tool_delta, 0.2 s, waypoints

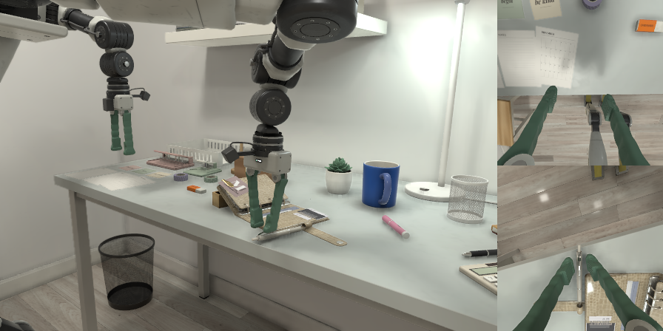R 33 305 792, -4 100 -3, -69 0 72, 22. L -387 209 1181, 0 100 0, 65 0 -76, 83. Camera 346, 0 22 98, 100 0 0

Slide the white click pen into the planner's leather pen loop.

R496501499501500482517 L500500500
